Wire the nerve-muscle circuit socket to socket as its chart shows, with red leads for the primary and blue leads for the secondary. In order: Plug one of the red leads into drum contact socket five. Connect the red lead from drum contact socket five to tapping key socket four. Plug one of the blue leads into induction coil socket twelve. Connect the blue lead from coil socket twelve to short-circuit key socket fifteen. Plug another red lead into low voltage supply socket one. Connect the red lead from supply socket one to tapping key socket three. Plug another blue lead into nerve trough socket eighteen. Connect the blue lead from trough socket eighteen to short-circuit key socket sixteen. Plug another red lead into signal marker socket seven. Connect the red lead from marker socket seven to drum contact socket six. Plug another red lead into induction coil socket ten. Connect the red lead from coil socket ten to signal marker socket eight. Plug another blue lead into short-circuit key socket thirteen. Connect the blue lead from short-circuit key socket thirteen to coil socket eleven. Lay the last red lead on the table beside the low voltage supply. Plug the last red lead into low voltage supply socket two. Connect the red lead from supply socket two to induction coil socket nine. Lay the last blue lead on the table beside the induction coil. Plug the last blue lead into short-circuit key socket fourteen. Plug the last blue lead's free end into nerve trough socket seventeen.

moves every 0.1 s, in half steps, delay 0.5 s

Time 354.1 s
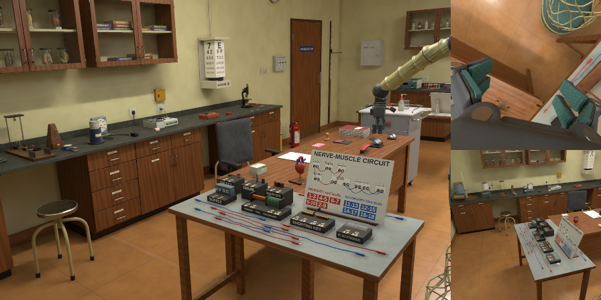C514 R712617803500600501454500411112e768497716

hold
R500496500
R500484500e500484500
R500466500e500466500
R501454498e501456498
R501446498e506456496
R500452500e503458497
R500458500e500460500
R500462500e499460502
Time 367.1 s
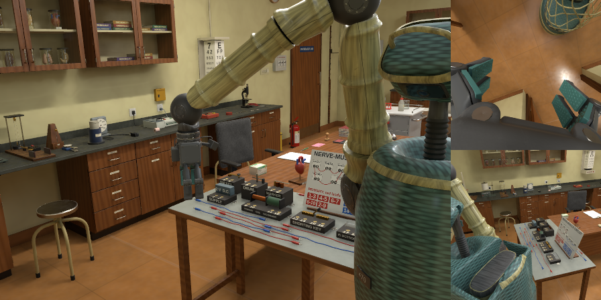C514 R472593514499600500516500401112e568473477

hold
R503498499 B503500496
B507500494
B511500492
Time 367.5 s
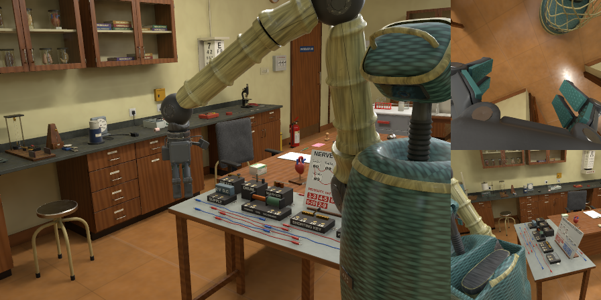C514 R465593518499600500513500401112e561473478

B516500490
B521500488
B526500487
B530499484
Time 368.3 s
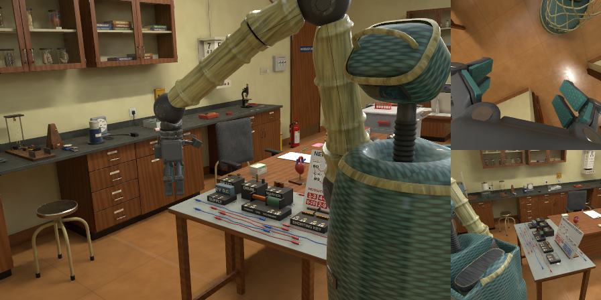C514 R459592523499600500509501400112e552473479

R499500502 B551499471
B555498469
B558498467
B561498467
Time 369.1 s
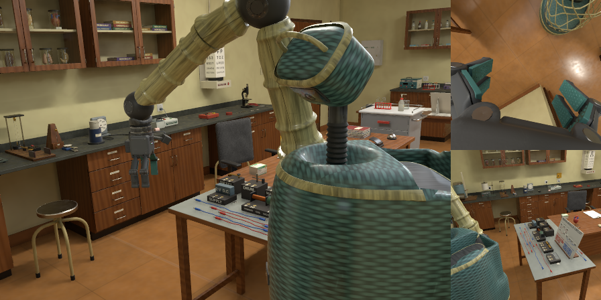C514 R433592543499600501494501400112e519473485

B571497459
R502500501 B572497460
B574497459
B574497459
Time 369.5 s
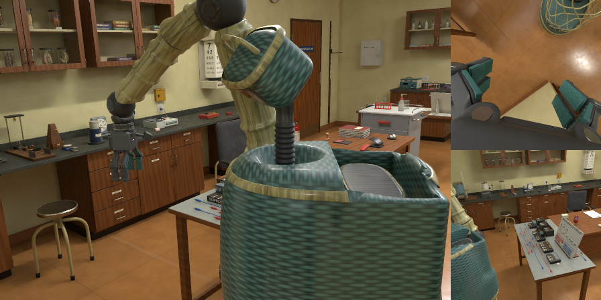C514 R416592559499600501483501401112e495473493

B574497458
B574497458
B574497459
B573497460
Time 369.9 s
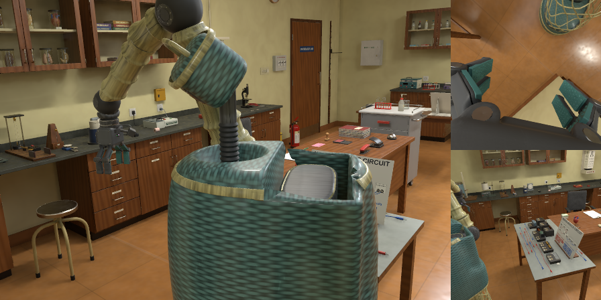C514 R399593581500600501471500404112e469473506

B572497460
B570497461
B568497463
B567498464
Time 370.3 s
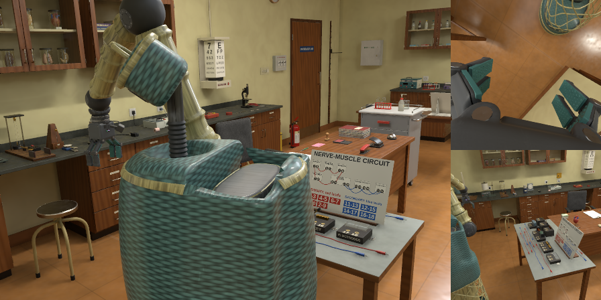C514 R385593606500600501459501409112e444473522

B564498466
B561498466
B559498468
B556498470
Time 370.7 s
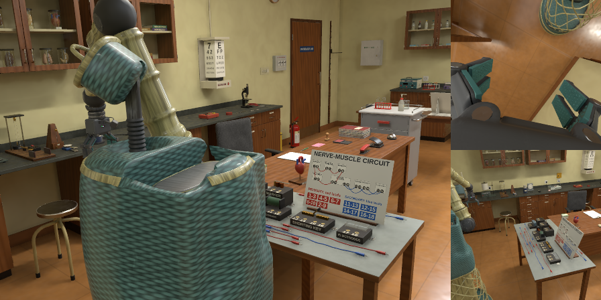C514 R374593632500600501447500415112e422473540

B552499472
B548499474
B545499475
R501498498 B541499478
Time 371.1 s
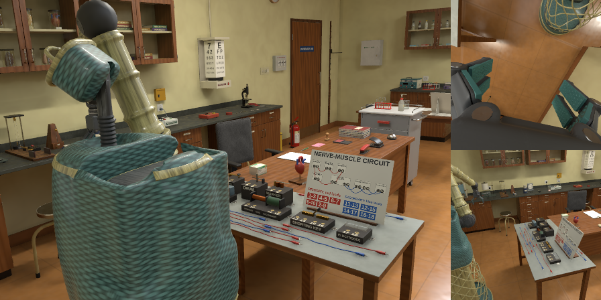C514 R367593655500600501438500421112e405473559

B536499480
B532499483
B528500486
B523500489
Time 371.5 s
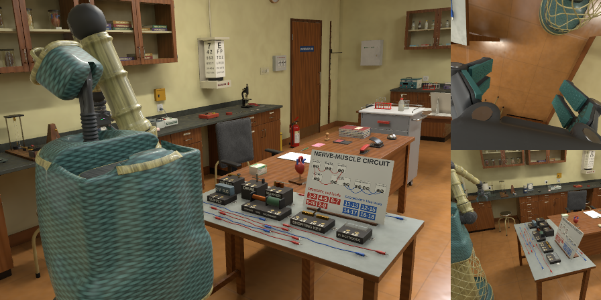C514 R363593675500600501431500427112e392473576

B518500490
B513500492
B508500494
hold
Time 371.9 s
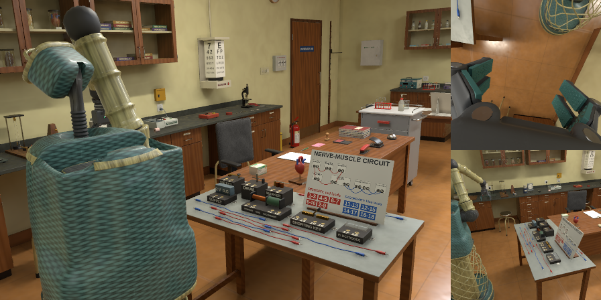C514 R361593690500600501426500432112e384473589

hold
hold
hold
B501500494
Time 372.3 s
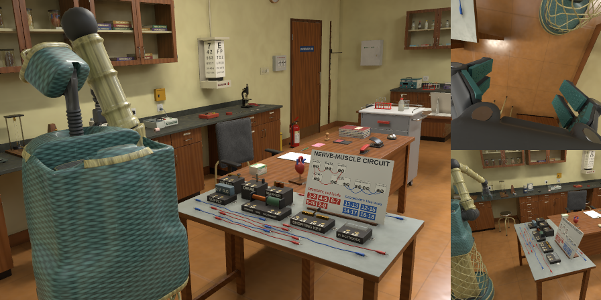C514 R360593697500600501425500434112e379473595

B502500485
B502500476
B502500468
R504500499 B503500460
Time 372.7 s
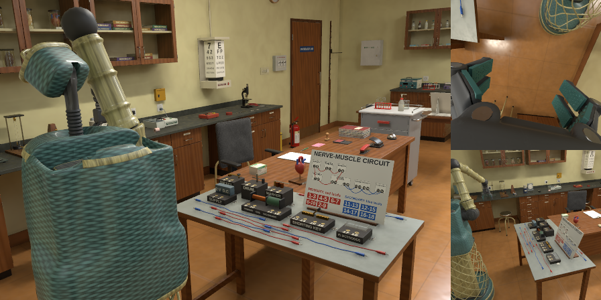C514 R360592697500600501424501435112e379473596

B504500452
B505500446
B506500440
B506500434
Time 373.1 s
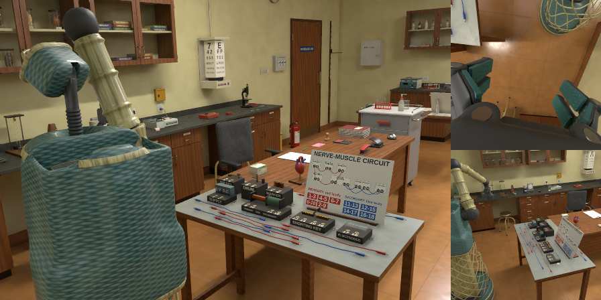C514 R366593699500600501422501438112e381473597

B506500429
R503498499 B507499425
B507499422
B507499421
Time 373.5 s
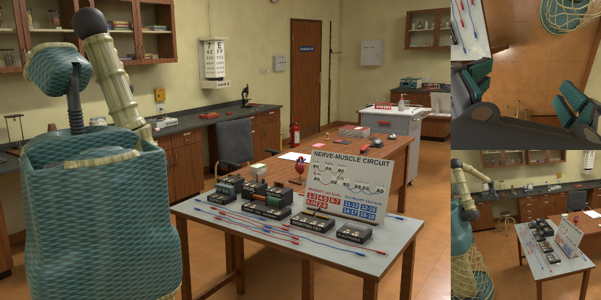C514 R388593702500600501414501449112e388473599

B507499419
B507499418
B507499419
B507499421
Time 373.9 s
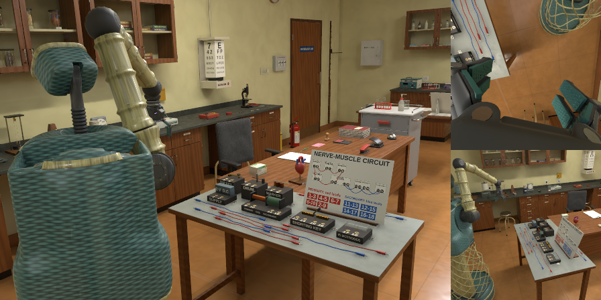C514 R421593701500600501405500469112e399473600

B507499423
B507499426
B506499431
B506500436
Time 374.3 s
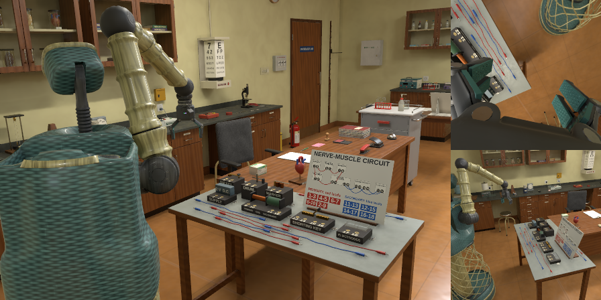C514 R458593691500600501400500493112e412473599

B505500441
R497500501 B504500446
B504500453
B504500461
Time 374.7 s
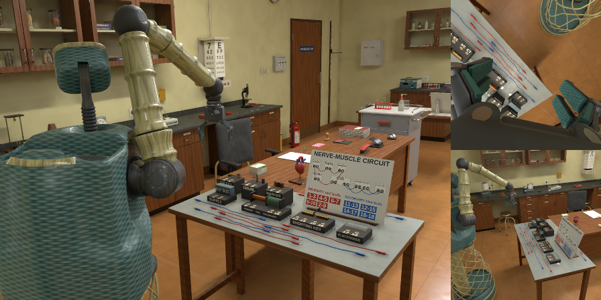C514 R489593674500600501401500517112e423473595

B503500469
R497500503 B502500478
B501500486
R497498501
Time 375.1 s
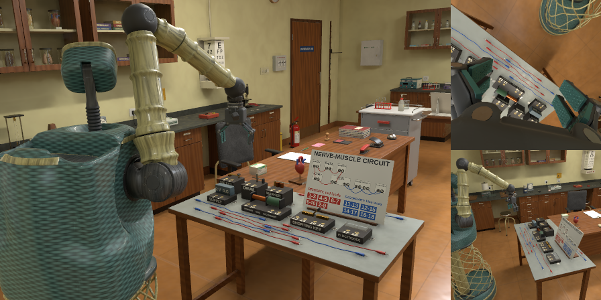C514 R510593656500600500406500535112e431473590

hold
R499500502
hold
hold
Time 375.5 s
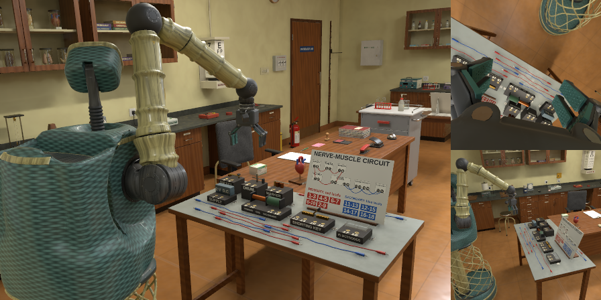C514 R520593645500600500410500544112e434473587

hold
hold
R500504500497498501500
R499510502495496503500
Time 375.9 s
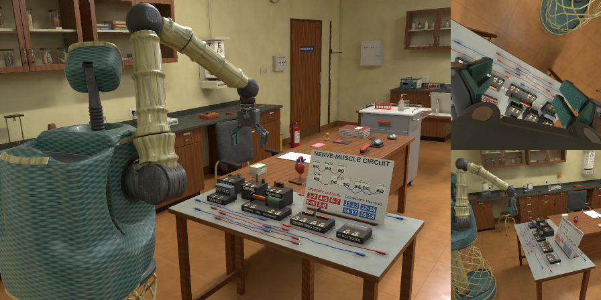C514 R521593643501600500410500545112e435473587

R499516502491492501500e520502511
R497522501487488502500e528502511
R497528501484486503500e536506518
R499534502482482504500e544508527
R501540503477478505500e550510532
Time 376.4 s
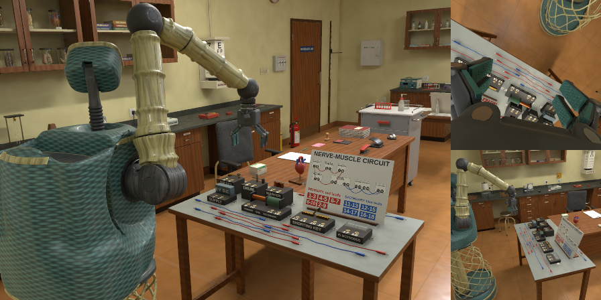C514 R521593643500600499410501544112e435473587

R505542504475476506500e558514534
R507544504475474506500e564518536
R509548505473472506500e567522539
R513550506472470503500e573526541
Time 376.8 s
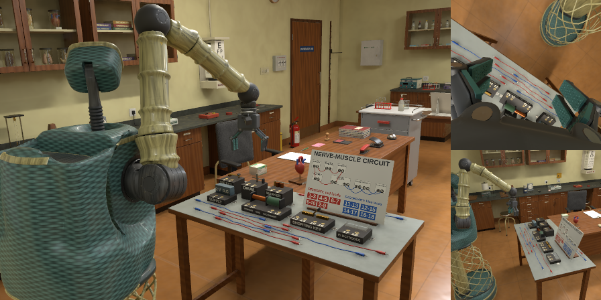C514 R521599644499599489406503535112e441474590

R518552508472470503500e576532543
R521552511472468503500e580536544
R527554515473466504500e582542545
R530554518474466502500e583546543
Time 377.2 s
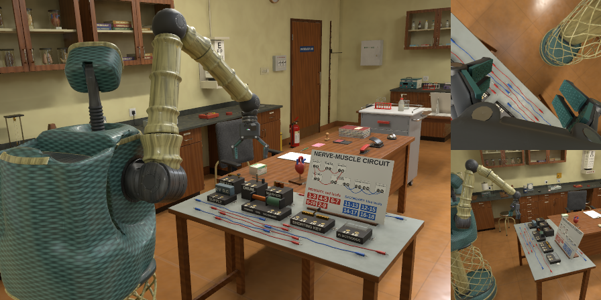C514 R522608645498595469401503515112e453477598

R532554524477466501500e583552541
R537554527479466499500e582554538
R538554530480466497500e581558536
R540554532482468496500e578562533
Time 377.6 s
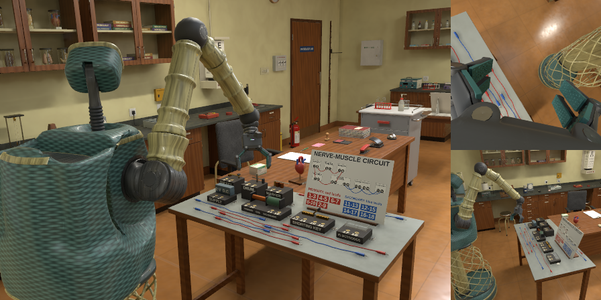C514 R526620647505586449400500491112e470483607

R541556535487470496500e575564528
R542554537489470494500e572564524
R542550537490472492500e567564521
R540548537492474491500e564564517
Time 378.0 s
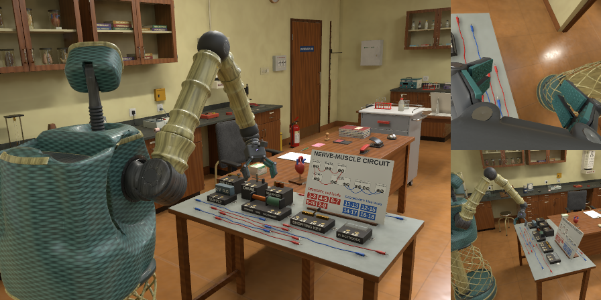C514 R534632652519576438406495466112e489495616

R539546534496478492500e559562512
R538542532498480493500e552558509
R537538529499482491500e546556507
R533534528499484491500e542552506
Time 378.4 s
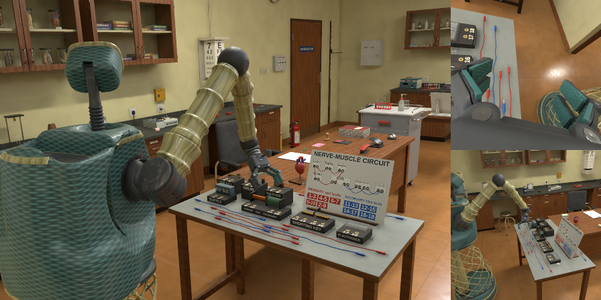C514 R543644660536568436416493446112e506509622

R528530524501486492500e537546502
R525524521500488494500e532538500
R520520515500490494500e525532500
R515516511502492494500e519526500
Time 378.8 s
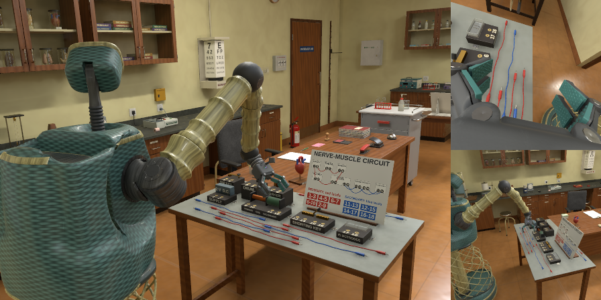C514 R552654668549563440426495433112e519523625

R511512510501496496500e513518498
R506506506501498498500e508512501
Re504504499
hold
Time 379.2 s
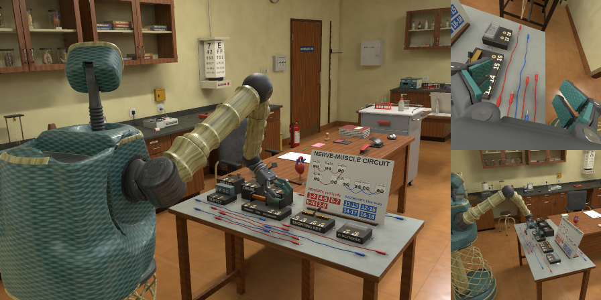C514 R559660673558560445432498426112e528533626

hold
R500498500
hold
hold
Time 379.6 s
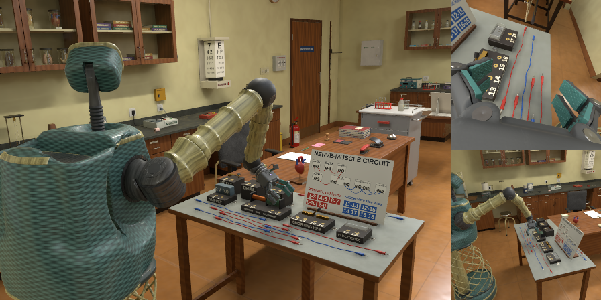C514 R561663675561559447434500424112e531538626

R498508499500500500471
R497520501500500500460
R495540503500498500460
R494558504500498500460e500540525
R494570506501500498464e502554530
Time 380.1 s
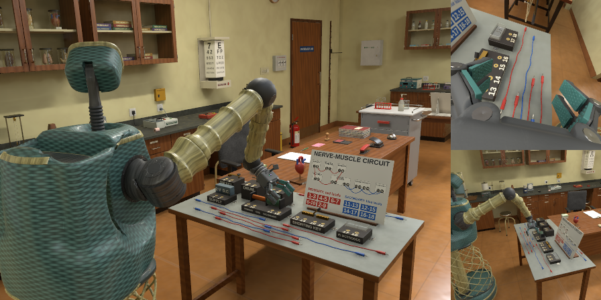C514 R561662675561559447435500424112e531538626

R494574504e502556530
R495568503500500500500e499550529
R498556499e499540521
R500536500e502528511
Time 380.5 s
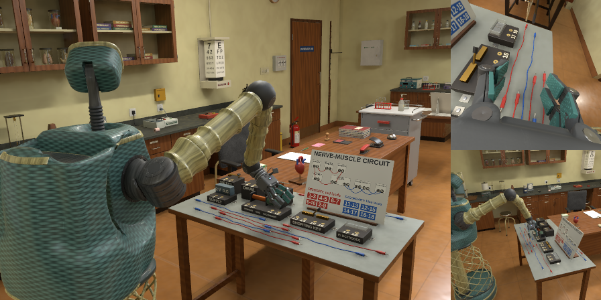C514 R560669675561559448435500424066e531541628

R501520498
hold
R498500499
hold
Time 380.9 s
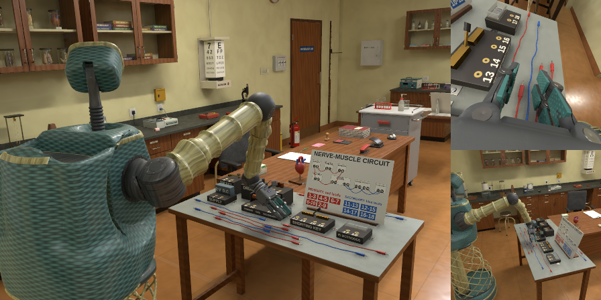C514 R559684676562558447435500424036e531552635

hold
R501506498500498500492
R502514494500498500482
R501522492
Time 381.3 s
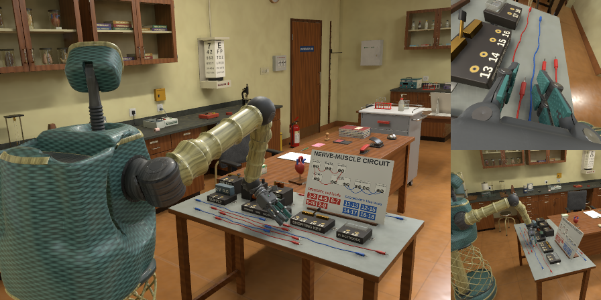C514 R560688676562559447435500424036e531557637

R501526492
R502524494
R501520498
R500512500e504512501
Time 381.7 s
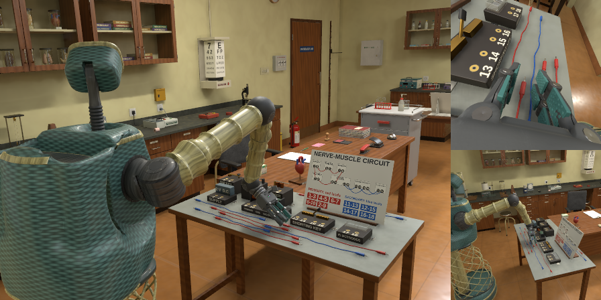C514 R560689675562559448435500424024e531557637

R498508499e505508497
hold
R500508500500500500482
hold
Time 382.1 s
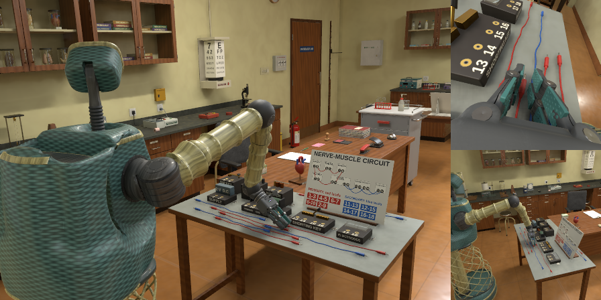C514 R560694674562559448436500424018e531560638

hold
hold
R500504500
R500498500
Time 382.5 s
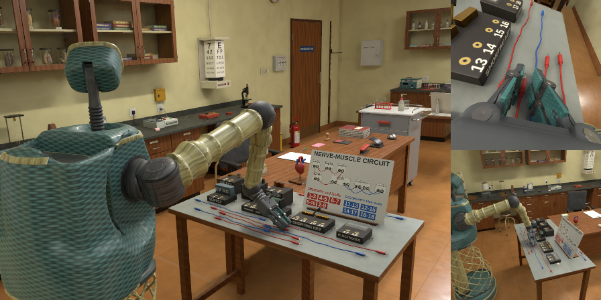C514 R560695674562558448436500423018e532561638

R499490502
R501474504501500503500
R499462510503504503500
R499454521508510507500e515474475
R499456534511514512500e521478469
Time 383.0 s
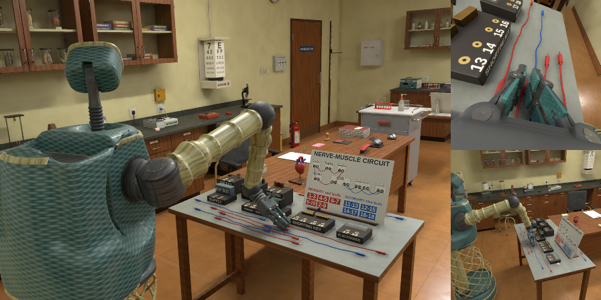C514 R560695674562558448436500424011e532562638

R500460544516518516500e523486470
R497464554519522519500e521494475
R496464556521524520500e523498476
R495466558521524518500e522504478
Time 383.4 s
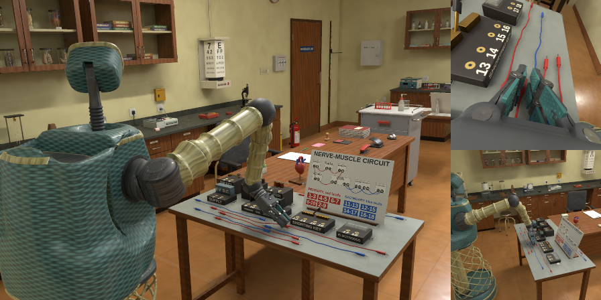C514 R560691675561560448435500424011e532557637

R494470555522524516500
R492472554523524514500
R488472555525522515500
R485474556525522513500
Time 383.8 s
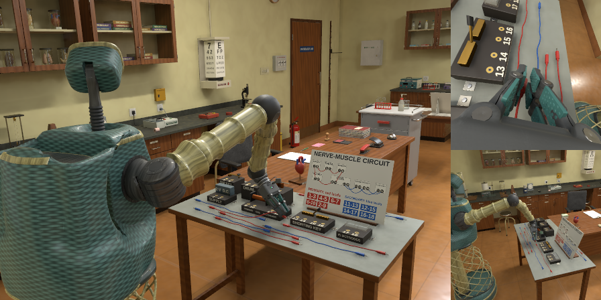C514 R560682685546572448425500434011e536554631

R485476556526524511500
R483478556526524511500e515508486
R479480556526524511500
R477482556527524509500
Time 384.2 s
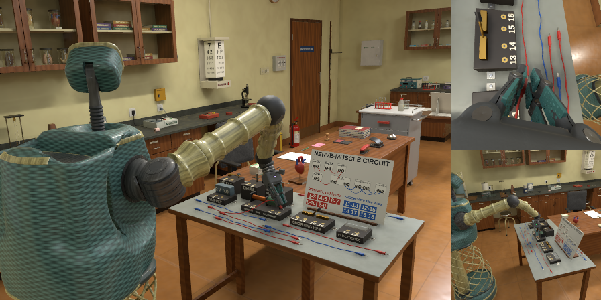C514 R559675697528584454414500449011e540555627

R474484559527524507500
R471486562530524506500
R469488561530522506500
R466488558528522503500e504498495
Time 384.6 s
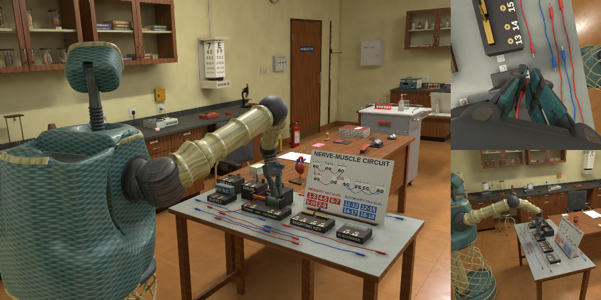C514 R555670710513594468407501465011e542555624

R464492557528524503500
R464494557529524501500
R461494559528524499500
R459496560528522499500
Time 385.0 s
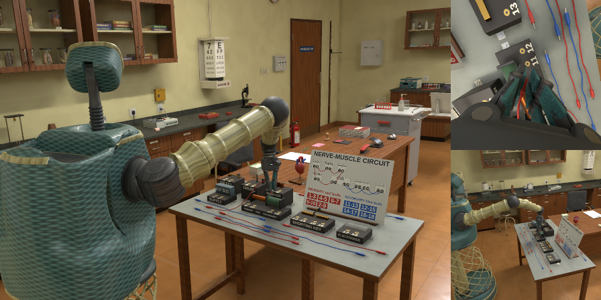C514 R550666723503599486402501482011e543555623

R459496560528522497500e478484516
R459496560529524495500e470478521
R459496560529524495500
R456496561527522494500
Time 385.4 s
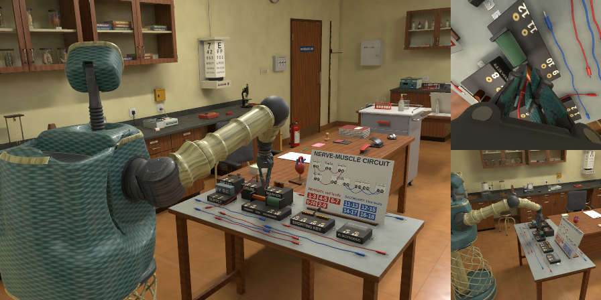C514 R543664736500600506400500500011e542554624

R457498564528524493500
R459498566528524491500e406460561
R462500563525522489500e396468564
R470504557521520488500e392478565
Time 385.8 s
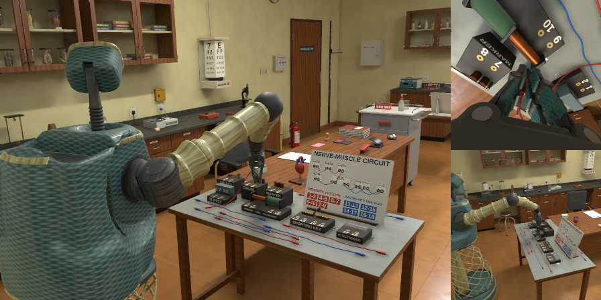C514 R535663749505596526402501518011e537551628

R480508548516514491500e410490554
R488512536510510495500
R497512522507506498500
R502510511
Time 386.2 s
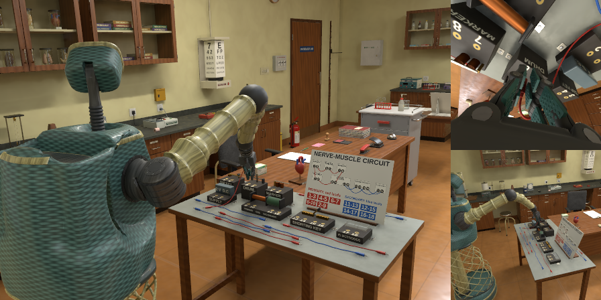C514 R526662763516589543406500535011e522544639

hold
R500502500
hold
hold
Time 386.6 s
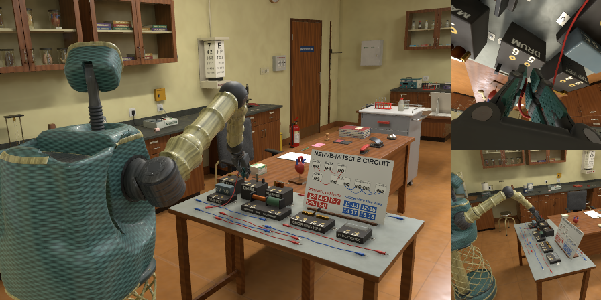C514 R522664774526582551411500546011e504542650

hold
R502510501499500497500
R503522503499500496500
R504530506
